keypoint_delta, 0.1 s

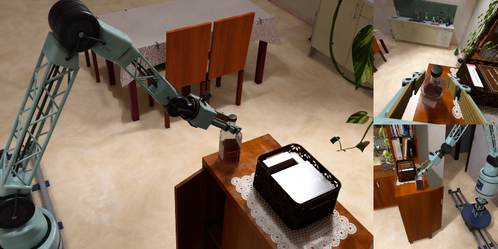R 184 1059 1302, 70 61 38, 48 0 -88, 72. Camera 2344, 0 63 77, 100 0 0

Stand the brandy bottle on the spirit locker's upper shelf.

R500500500519500465481501535
